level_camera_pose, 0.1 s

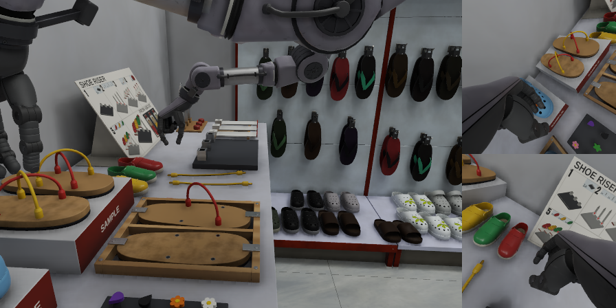R -186 314 1000, 5 99 -14, -99 6 12, 11, tips 15 28 124, 22 65 126, 5 44 74, -11 40 66, -27 38 59. L -243 136 351, 19 97 -15, 91 -24 -35, 27, tips 15 -26 124, 22 -68 125, 5 -68 125, -11 -40 66, -27 -37 60. Base. Camera 390, 0 34 94, 100 0 0
R453578500505599486401506512011t500500500i500500500m500500500r500500500l500500500 L439534338519597485591476465027t500500500i500500500m500500500r500500500l500500500 B500500500

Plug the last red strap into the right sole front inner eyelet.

R457578487507598479400508504011
